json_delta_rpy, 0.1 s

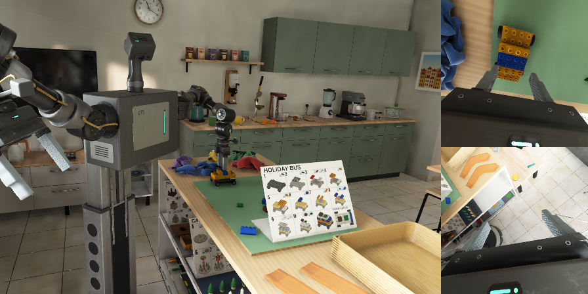R 455 -673 490, 49 27 -83, 40 -91 -6, 110. L 158 566 121, 1 0 -100, 75 -66 0, 66. Base. Camera 975 -1013 702, -45 85 -26, 88 48 5

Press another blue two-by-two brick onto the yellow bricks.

{"left": {"position": {"x": 18.6, "y": 4.6, "z": 1.6}, "rotation": {"roll": 0.0, "pitch": 0.2, "yaw": -0.1}, "grip": 0.40}}
